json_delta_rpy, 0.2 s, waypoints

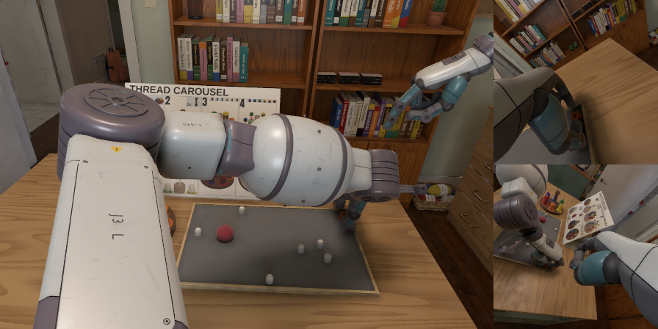R 802 -261 251, 0 0 -100, 39 92 0, 0, tips 44 96 117, 40 136 150, 8 50 80. L 796 -111 15, 12 -1 -99, -99 2 -12, 15, tips 24 -33 133, 26 -83 135, 9 -55 93. Camera 181 204 530, 86 -10 -50, -10 -99 3

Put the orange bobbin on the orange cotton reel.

{"right": {"position": {"x": 0.5, "y": -0.1, "z": 0.4}, "thumb": {"thumb_x": 0.8, "thumb_y": 0.3, "thumb_z": 0.4}, "index": {"index_x": 0.3, "index_y": -0.2, "index_z": -0.4}, "middle": {"middle_x": 0.0, "middle_y": -0.6, "middle_z": 0.3}}, "left": {"position": {"x": 0.0, "y": 0.0, "z": -6.0}, "rotation": {"roll": 0.0, "pitch": 0.2, "yaw": 0.8}, "grip": 0.06, "thumb": {"thumb_x": 0.0, "thumb_y": -6.5, "thumb_z": 0.0}, "index": {"index_x": 1.0, "index_y": 6.6, "index_z": 0.0}, "middle": {"middle_x": 0.0, "middle_y": 0.0, "middle_z": 0.1}}}
